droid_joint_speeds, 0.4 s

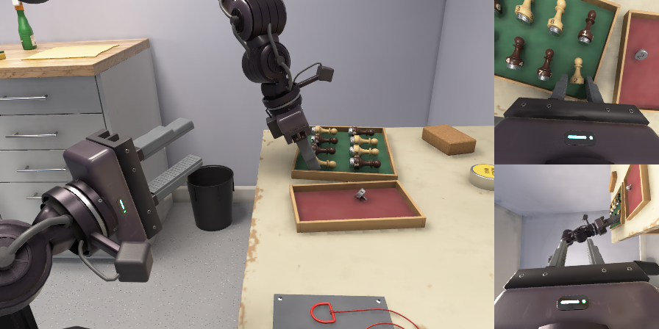R joints 46 15 -67 80 -24 36 -48, 452 219 181, -13 98 16, -2 15 -99, 38. L joints 21 103 -52 111 -45 -19 -33, 378 551 24, 27 29 -92, 72 -70 0, 35. Torso joints 689. Camera 803 -10 350, -67 61 -43, 69 72 -5

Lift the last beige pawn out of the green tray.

[0.00, 0.00, 0.00, 0.00, 0.00, 0.00, 0.00, 0.66, 0.00, 0.00, 0.00, 0.00, 0.00, 0.00, 0.00, 1.00, 0.000]
